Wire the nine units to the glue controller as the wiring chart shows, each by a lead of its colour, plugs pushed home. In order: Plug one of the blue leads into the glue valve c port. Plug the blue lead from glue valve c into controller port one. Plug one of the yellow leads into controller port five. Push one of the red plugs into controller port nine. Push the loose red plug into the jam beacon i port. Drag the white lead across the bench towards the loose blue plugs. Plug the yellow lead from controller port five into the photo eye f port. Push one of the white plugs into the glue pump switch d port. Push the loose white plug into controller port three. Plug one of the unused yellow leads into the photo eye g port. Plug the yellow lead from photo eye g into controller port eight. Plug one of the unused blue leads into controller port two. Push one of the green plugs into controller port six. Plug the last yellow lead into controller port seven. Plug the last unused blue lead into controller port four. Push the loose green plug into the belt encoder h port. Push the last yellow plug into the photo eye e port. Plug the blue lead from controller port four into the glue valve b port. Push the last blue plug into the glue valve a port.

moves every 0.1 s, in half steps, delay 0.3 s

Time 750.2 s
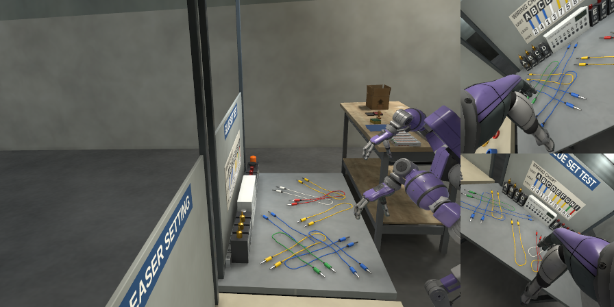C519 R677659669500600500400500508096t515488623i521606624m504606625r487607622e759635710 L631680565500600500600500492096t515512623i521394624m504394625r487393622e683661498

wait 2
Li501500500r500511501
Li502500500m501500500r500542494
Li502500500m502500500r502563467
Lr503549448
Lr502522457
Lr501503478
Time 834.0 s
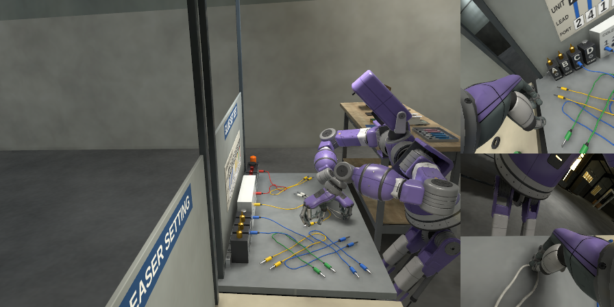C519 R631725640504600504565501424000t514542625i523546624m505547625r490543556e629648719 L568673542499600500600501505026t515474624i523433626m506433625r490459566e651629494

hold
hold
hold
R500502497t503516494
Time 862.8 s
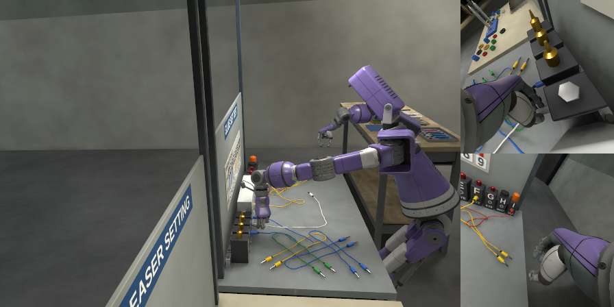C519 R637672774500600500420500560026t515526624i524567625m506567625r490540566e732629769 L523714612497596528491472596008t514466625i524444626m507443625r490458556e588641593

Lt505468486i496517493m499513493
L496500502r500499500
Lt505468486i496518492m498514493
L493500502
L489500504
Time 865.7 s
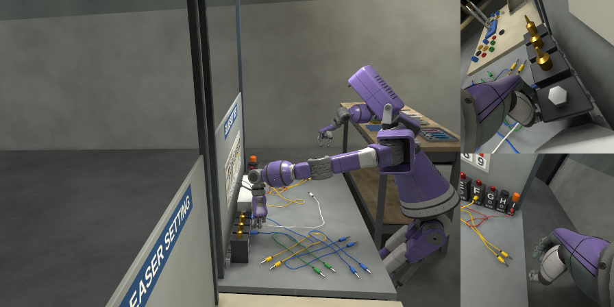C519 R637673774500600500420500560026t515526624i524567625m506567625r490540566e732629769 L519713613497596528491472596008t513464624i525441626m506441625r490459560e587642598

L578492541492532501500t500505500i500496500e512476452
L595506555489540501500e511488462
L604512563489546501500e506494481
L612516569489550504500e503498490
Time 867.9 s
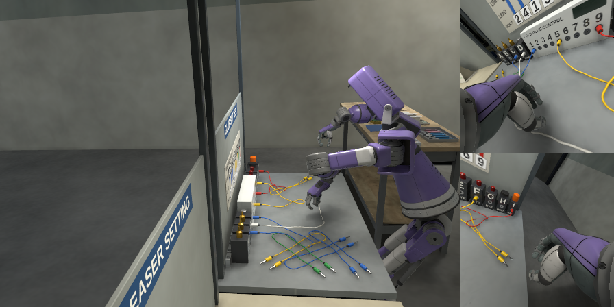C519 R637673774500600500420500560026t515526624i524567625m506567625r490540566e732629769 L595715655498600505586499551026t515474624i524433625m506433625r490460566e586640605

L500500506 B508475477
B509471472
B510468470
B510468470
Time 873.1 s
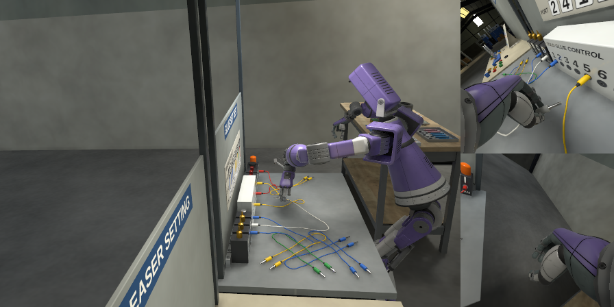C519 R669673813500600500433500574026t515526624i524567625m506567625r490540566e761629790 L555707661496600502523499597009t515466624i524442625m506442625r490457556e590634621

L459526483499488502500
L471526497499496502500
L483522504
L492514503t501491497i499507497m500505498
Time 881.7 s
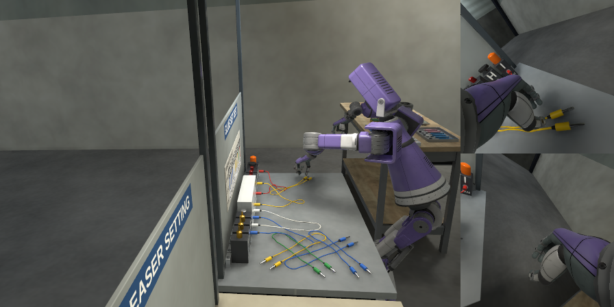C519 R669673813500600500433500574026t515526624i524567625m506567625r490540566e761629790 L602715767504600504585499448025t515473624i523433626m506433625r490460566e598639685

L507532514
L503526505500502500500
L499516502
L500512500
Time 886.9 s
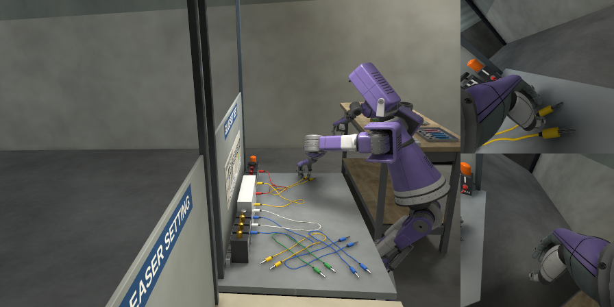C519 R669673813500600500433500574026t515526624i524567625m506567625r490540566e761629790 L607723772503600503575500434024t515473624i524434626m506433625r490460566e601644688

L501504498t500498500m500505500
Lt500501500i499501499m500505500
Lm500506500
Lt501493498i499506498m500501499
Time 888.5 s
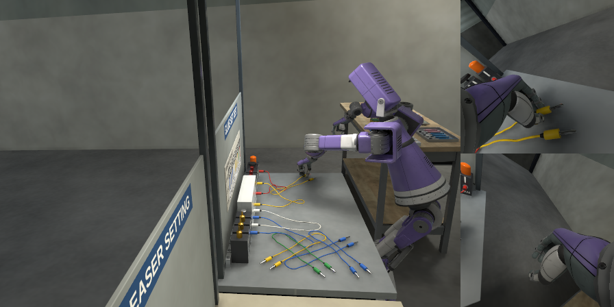C519 R669673813500600500433500574026t515526624i524567625m506567625r490540566e761629790 L606719772503600504575500434008t514467624i524444626m507443625r490459559e600641687

L444476418494436495500e478484461
L433484400494424492500e477490454
L431488393495418490500e478494449
L427488388495414490500e479496445
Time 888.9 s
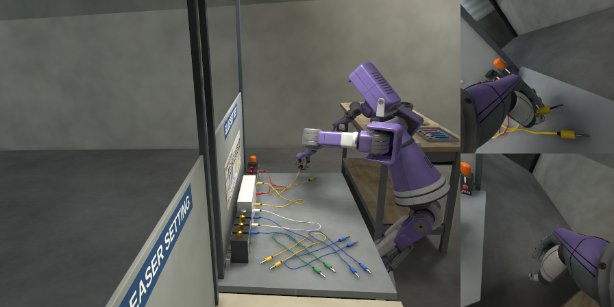C519 R669673813500600500433500574026t515526624i524567625m506567625r490540566e761629790 L601706764504600503588498452008t514467624i524444626m507443625r490458556e596633682

L426488389497414492500e480498441
L426488389498414490500e481502436
L428488391501418490500e483502433
L427488388502416491500e487500429
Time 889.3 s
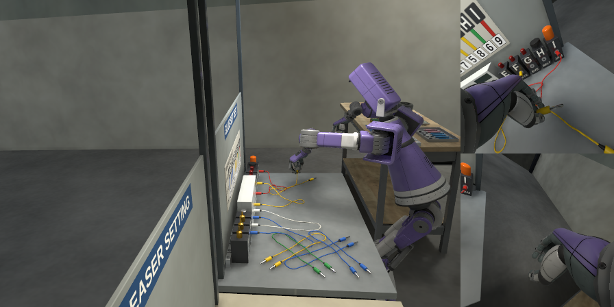C519 R669672813500600500433500574026t515526624i524567625m506567625r490540566e761629790 L587703741509600504599491509008t514467624i524444626m507443625r490458556e591632671

L430490391502418491500e490502431
L439492403502426494500e495502438
L451494422502440494500e498502451
L466492447503460497500
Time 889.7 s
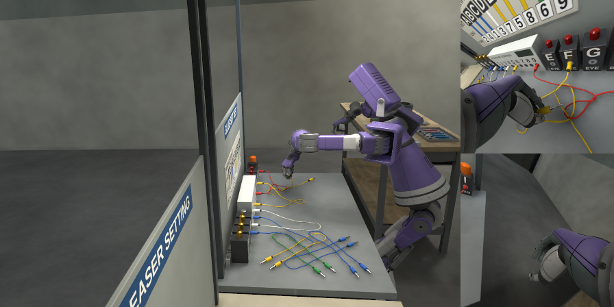C519 R669672813500600500433500574026t515526624i524567625m506567625r490540566e761629790 L571700718511599512574484566008t514467624i524444626m507443625r490458556e587632656

L482496469501478498500
L492498488500490500500
hold
L500500500
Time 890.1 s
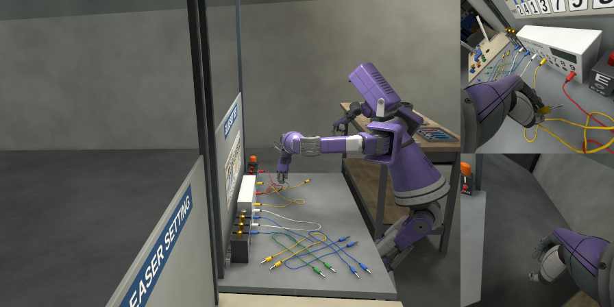C519 R669673813500600500433500574026t515526624i524567625m506567625r490540566e761629790 L560698701508598519537479591008t514467624i524444626m507443625r490458556e586632645

hold
hold
hold
B505499494
B518498481
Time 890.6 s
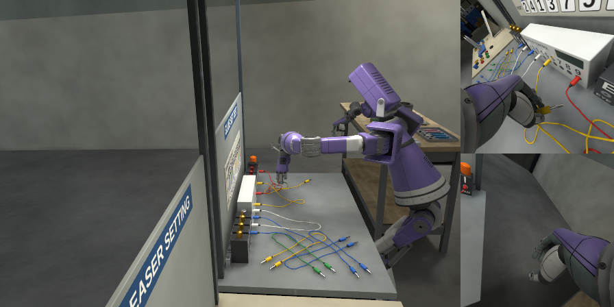C519 R669673813500600500433500574026t515526624i524567625m506567625r490540566e761629790 L559698699507598520533479592008t514467624i524444626m507443625r490458556e586632644

B533496465
B543494455
B545494454
B536495463
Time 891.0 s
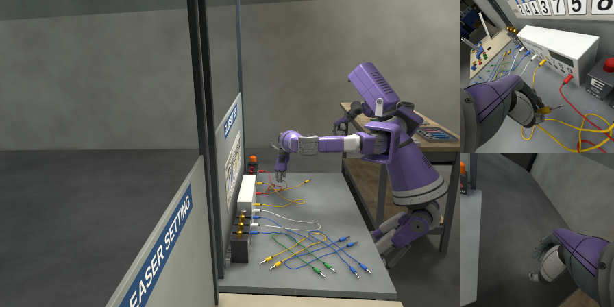C519 R672672817500600500436500577026t515526624i524567625m506567625r490540566e762629791 L558697707507598520536479591008t514467624i524444626m507443625r490458556e584632648

B521497477
hold
hold
L502498494
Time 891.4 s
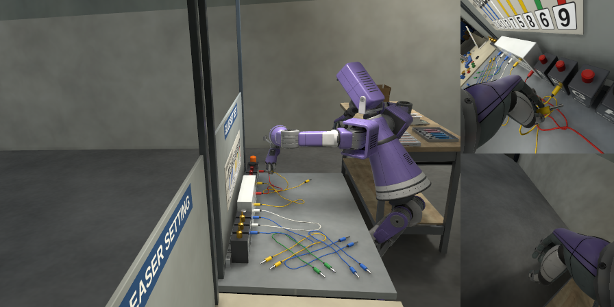C519 R677673835500600499446501584026t515526624i524567625m506567625r490540566e764629796 L550698740511598518547479586008t514467624i524444626m507443625r490458556e569632678

hold
hold
hold
hold
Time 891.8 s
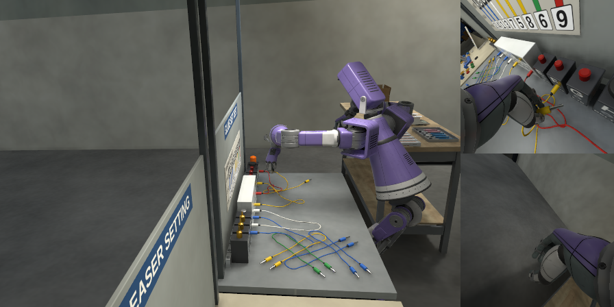C519 R678672833500600500446500584026t515526624i524567625m506567625r490540566e765629796 L551698739510598518547479585008t514467624i524444626m507443625r490458556e568632680

L497502503500496497500
L493508508500492494500
L493516515499482492500
L493522520501468490500
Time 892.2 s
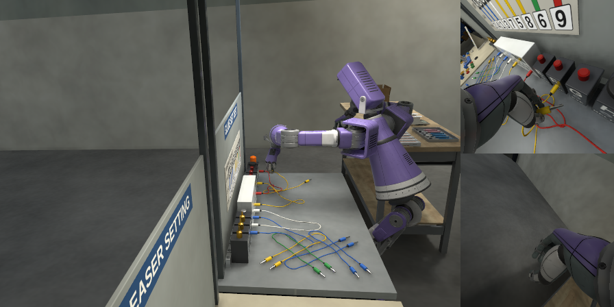C519 R678672834500600500446500584026t515526624i524567625m506567625r490540566e765629796 L551698740510598518547479586008t514467624i524444626m507443625r490458556e568632680

L499526523505452494500
L505532522507444501500
L506530518506454505500
L502526513505468507500
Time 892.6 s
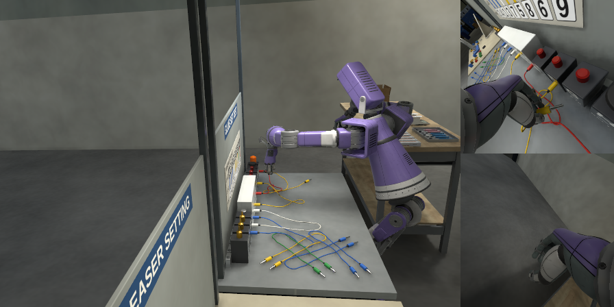C519 R678673834500600500446500584026t515526624i524567625m506567625r490540566e765629796 L549702743513597521529476593008t514467624i524444626m507443625r490458556e569635686

L499524510502476507500e508542507
L493526508502482504500e509552508
L486532504500490503500
L483524501
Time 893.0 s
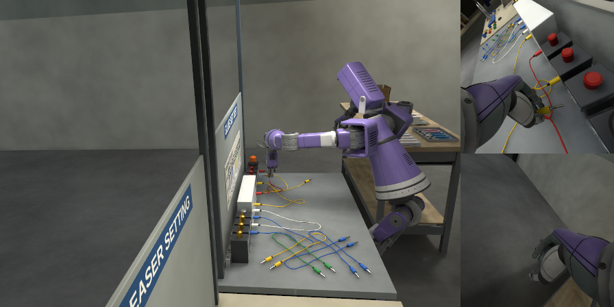C519 R678673834500600500446500584026t515526624i524567625m506567625r490540566e765629796 L549708747502596527500473596008t514467624i524444626m507443625r490458556e571640690

L489516501
hold
L499502502
hold
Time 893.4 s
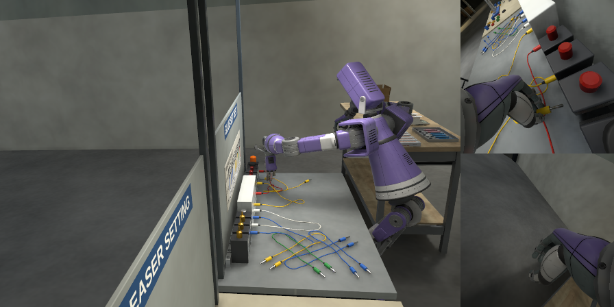C519 R678673834500600500446500584026t515526624i524567625m506567625r490540566e765629796 L547713748499596527494473596008t514467624i524444626m507443625r490458556e572647692

hold
hold
L497500500500496503500e504518498
L494500500501490508500e508538497
L491500498502490507500
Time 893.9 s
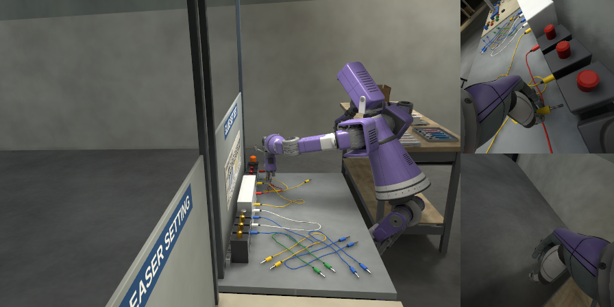C519 R678673834500600500446500584026t515526624i524567625m506567625r490540566e765629796 L546714748499596527494473596008t514467624i524444626m507443625r490458556e573648693

L489500498e504514501
L489498501
L490502502
L489500504
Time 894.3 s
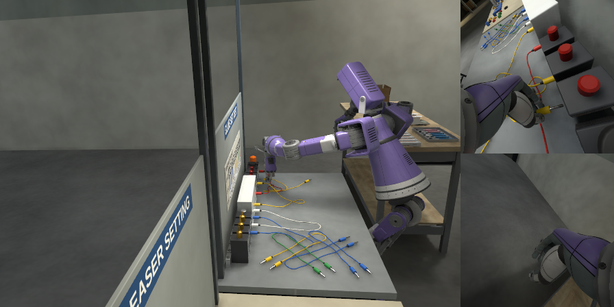C519 R678673834500600500446500584026t515526624i524567625m506567625r490540566e765629796 L545714748494596528490472595008t514467624i524444626m507443625r490458556e574653692

L489500501
L489500501
L489500501
L487500502499500502500
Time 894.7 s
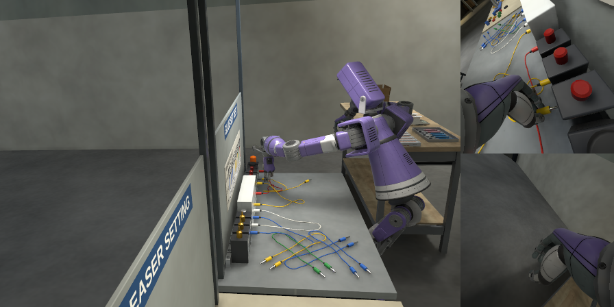C519 R678673834500600500446500584026t515526624i524567625m506567625r490540566e765629796 L543714748494596528490471595008t514467624i524444626m507443625r490458556e574653694

L486500501t504484495m499506497r500499500
hold
L494500500
hold
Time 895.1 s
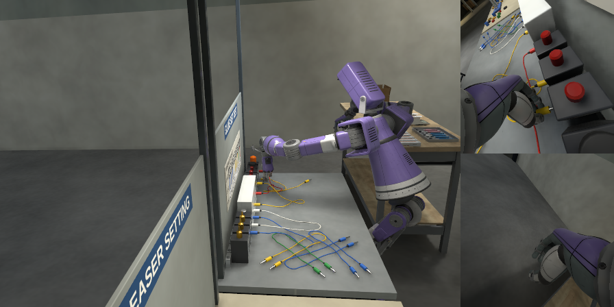C519 R678672834500600500446500584026t515526624i524567625m506567625r490540566e765629796 L541714749494596528490472595008t513467624i524444626m507443625r490458556e575653695

hold
Lt505482494i498511496m499507497
Lt506473490i497515494m499511495
Lt505469486i496518492m499514493
Lt505468486
L494500500
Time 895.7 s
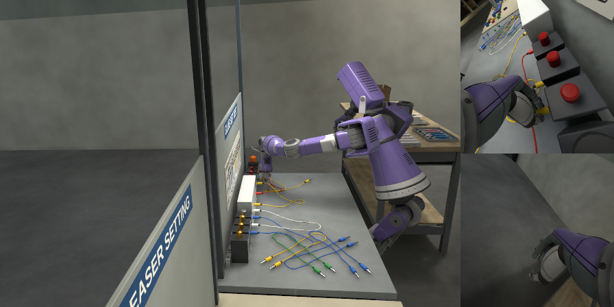C519 R678673834500600500446500584026t515526624i524567625m506567625r490540566e765629796 L540714749494596527490472596008t513466624i524444626m506443625r490457556e575652696

L493500502
L490500502
L486498504
L482498506
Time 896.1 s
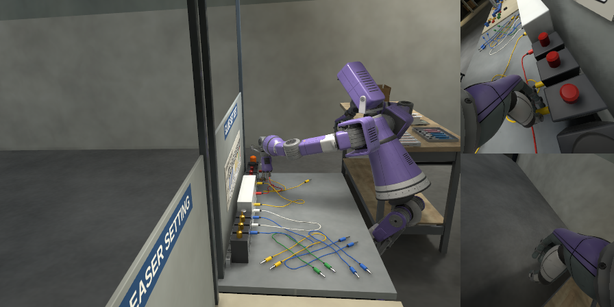C519 R678672834500600500446500584026t515526624i524567625m506567625r490540566e765629796 L540714749494596527490472596006t512466624i527445626m505443625r490457556e575652696

L480498504
L478498505
L479500506
L480500504
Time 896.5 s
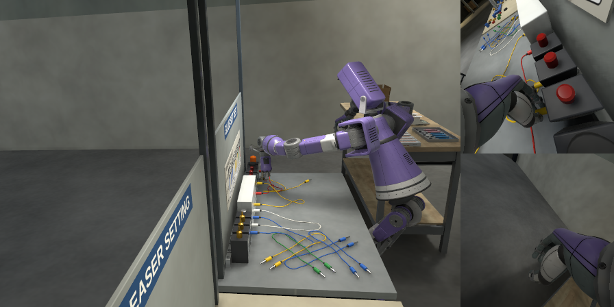C519 R678672834500600500446500584026t515526624i524567625m506567625r490540566e765629796 L538714749494596527490473596006t511465624i527445626m505443625r490457556e576652698

L483500504
L480500504
L483500504
hold
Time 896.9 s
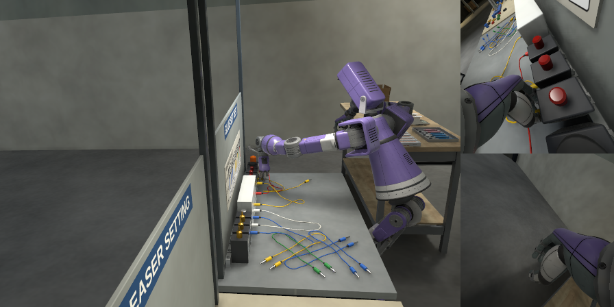C519 R678672834500600500446500584026t515526624i524567625m506567625r490540566e765629796 L536714749494596527490473596006t511465624i527445626m505443625r490457556e577651700

L487500502
L493500502
L497500500
L498500499
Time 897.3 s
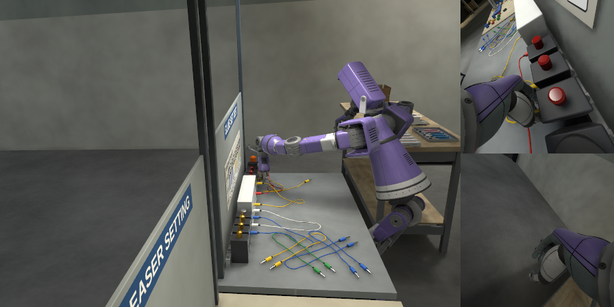C519 R678672834500600500446500584026t515526624i524567625m506567625r490540566e765629796 L536714750495596527490473596006t511464624i527445626m504442625r490457556e577651701

hold
hold
Li493517493m500515493
L497498500t506478491i494511495m500509495r500501503
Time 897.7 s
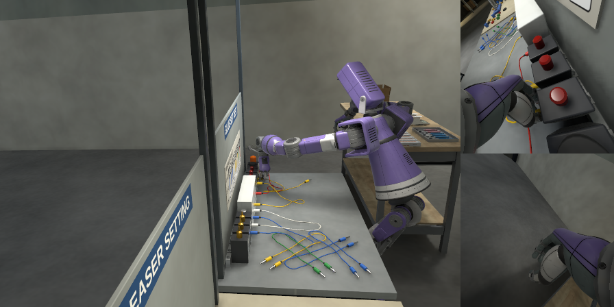C519 R678672834500600500446500584026t515526624i524567625m506567625r490540566e765629796 L536714749494596527490472596006t512465624i527445626m505443625r490457556e576652699

L500490500t504494498i496500499m501500499r500503506
L506482500t504504500i499492500m502494500r500501507
L519468503500508500500t503506500i500492499m502494500r500501506
L534464506498518499500t501505501i500496499m501497500r500501505
L548474515496536499500t500506501i499495500m500495501r500501503
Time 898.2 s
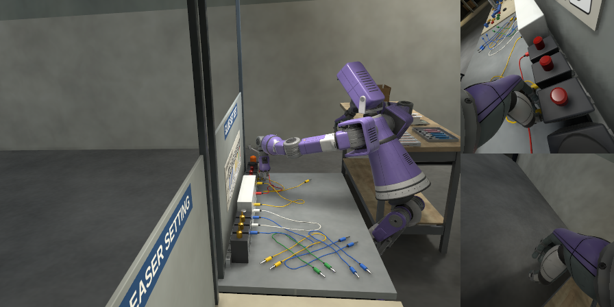C519 R678673834500600500446500584026t515526624i524567625m506567625r490540566e765629796 L536713749493596527490472596007t513464624i524443626m505441625r490459560e576651699

L559488527494554500500t500505500i499496500m500496500e495494493
L569502536493570502500t500504500e499496502
L578508541492580503500e502500507
L581512543490584505500
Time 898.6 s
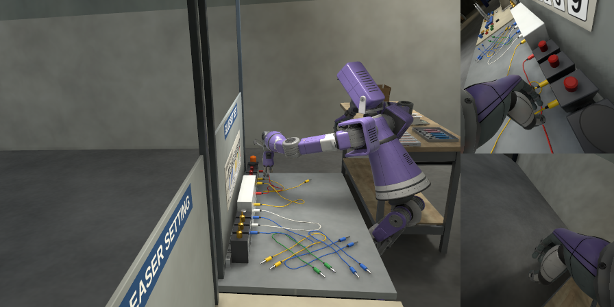C519 R678673834500600500446500584026t515526624i524567625m506567625r490540566e765629796 L545706752499596526509474596020t515471624i524435625m506435625r490460566e574650695

L581512543492586506500
L583510545495586506500
L586512544495586506500e506496518
L584512543496584507500e507492519
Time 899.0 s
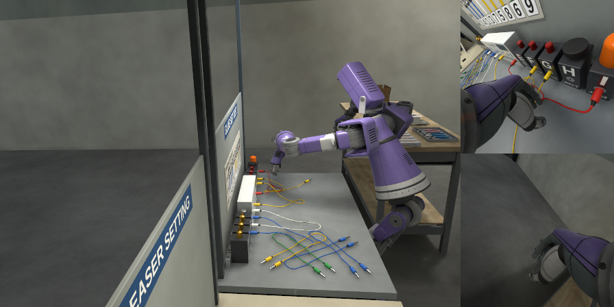C519 R678673834500600500446500584026t515526624i524567625m506567625r490540566e765629796 L562708760509598518564481575025t515474624i523433625m506433625r490460566e574650696

L586512544498586509500e507494519
L584510543501586508500e507496516
L584512543501586508500e505498515
L583510542503586508500e507496514
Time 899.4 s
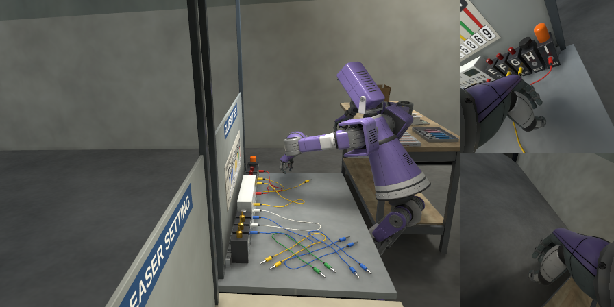C519 R678672834500600500446500584026t515526624i524567625m506567625r490540566e765629796 L581711770511599507597488520026t515474624i523433625m506433625r490460566e576650700

L581512541505582507500e507498511
L575510538506576505500e505496510
L563508531506564505500e502498507
L544506522506546502500e502500504
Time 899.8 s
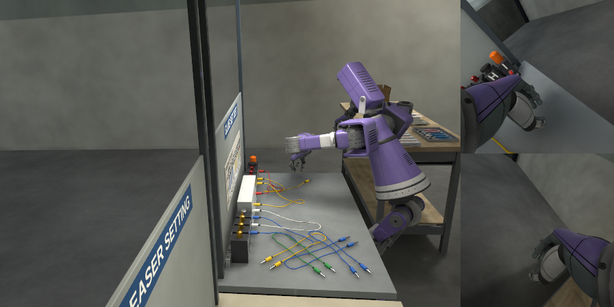C519 R678672834500600500446500584026t515526624i524567625m506567625r490540566e765629796 L599713779506600502590495456026t515474624i523433625m506433625r490460566e578649704

L525504514503526500500
L509502505501512498500
L502500501
hold
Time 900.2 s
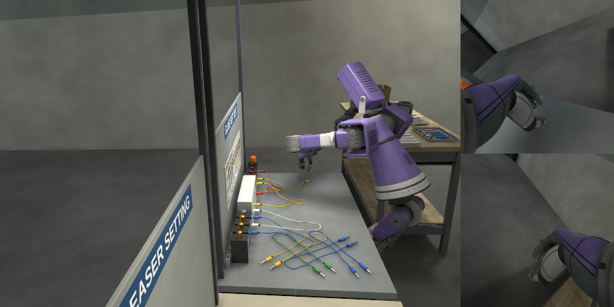C519 R678673834500600500446500584026t515526624i524567625m506567625r490540566e765629796 L611715785504600503564500423026t515474624i523433625m506433625r490460566e579648707

hold
B499500501
B493504511
B483509528
B474513544
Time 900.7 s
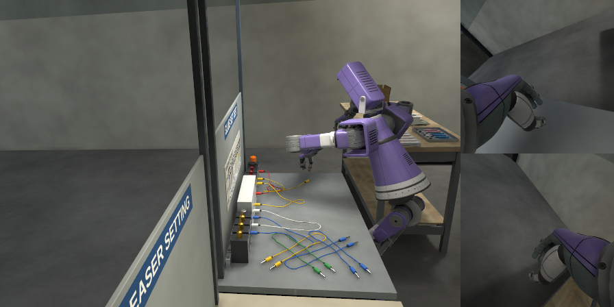C519 R678673834500600500446500584026t515526624i524567625m506567625r490540566e765629796 L612715785504600503561500421026t515474624i523433625m506433625r490460566e579648706

B471515550
B474514545
B483510530
B493504512
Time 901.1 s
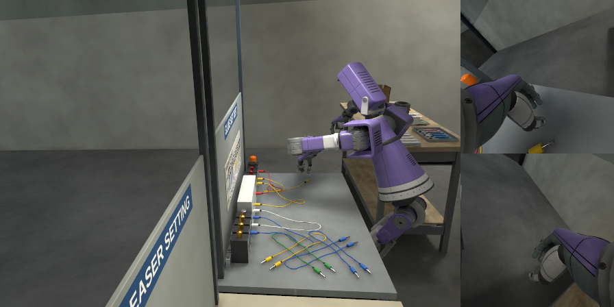C519 R669673826500600500440500580026t515526624i524567625m506567625r490540566e759629794 L607715772504600503567500426026t515474624i523433625m506433625r490460566e580648691

hold
hold
hold
hold
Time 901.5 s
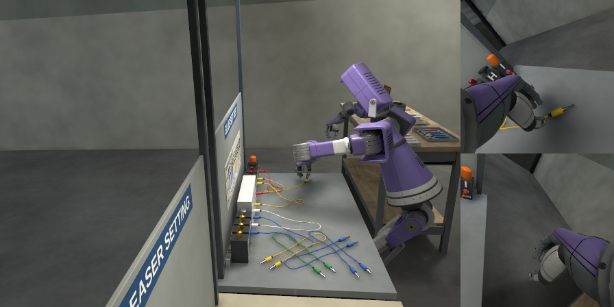C519 R658672813500600500432500574026t515526624i524567625m506567625r490540566e751629791 L602715754504600504574500433026t515474624i523433625m506433625r490460566e583648671

hold
hold
L509516508
L518532513
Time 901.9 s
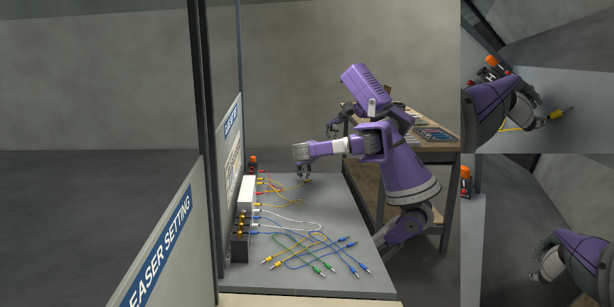C519 R659672814500600500433500574026t515526624i524567625m506567625r490540566e751629791 L602715755504600504574500433026t515474624i523433625m506433625r490460566e582648672

L519540511
L512538508t500497500i500502500m500502500
L507530504t500495500i500504500m500504500
L502518501t500495500i500504500m500504500
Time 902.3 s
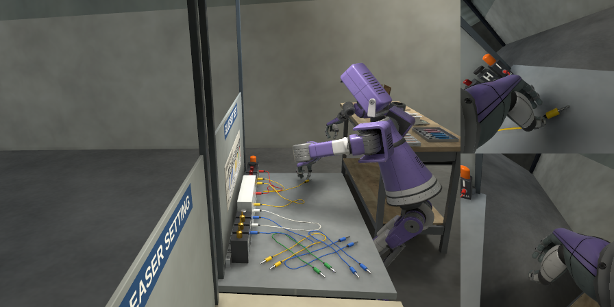C519 R659673814500600500433500574026t515526624i524567625m506567625r490540566e751629791 L604719756504600504574500433026t515474624i523433625m506433625r490460566e584651674

L500508500t500496500i500504500m500505500
L500504500t500496500i500504500m500505500
Lt500496500i500504500m500504500
Lt500496500i500504500m500504500
